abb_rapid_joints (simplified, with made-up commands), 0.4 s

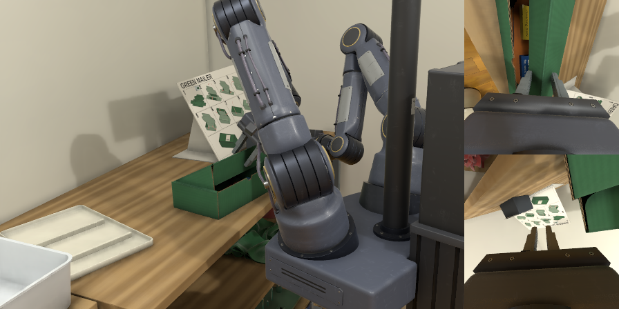R joints 18 51 16 147 4 -103 -17, 448 -212 116, 98 -14 -14, 17 95 25, 17. L joints -35 41 12 111 -80 52 23, 458 -22 122, 60 11 -79, 78 14 61, 40. Torso joints 515. Base. Camera -586 941 578, 71 -63 -30, -67 -74 -4
T_ROB_R: MoveAbsJ [18.0,51.3,15.9,147.1,3.7,-102.9,-16.7], v10, fine, tool0;
T_ROB_R: g_MoveTo 17.0;
T_ROB_L: MoveAbsJ [-34.7,40.9,12.3,111.3,-80.3,52.2,23.2], v10, fine, tool0;
T_ROB_L: g_MoveTo 39.7;
Set_torso [514.9];
Set_base [0.0,0.0,0.0];

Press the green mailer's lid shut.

T_ROB_R: MoveAbsJ [36.4,35.6,18.4,140.6,-10.2,-69.9,4.8], v200, fine, tool0;
T_ROB_R: g_MoveTo 20.0;
T_ROB_L: MoveAbsJ [-26.9,42.0,18.0,105.6,-63.6,52.2,5.5], v80, fine, tool0;
T_ROB_L: g_MoveTo 59.6;
Set_base [0.0,0.1,0.0];
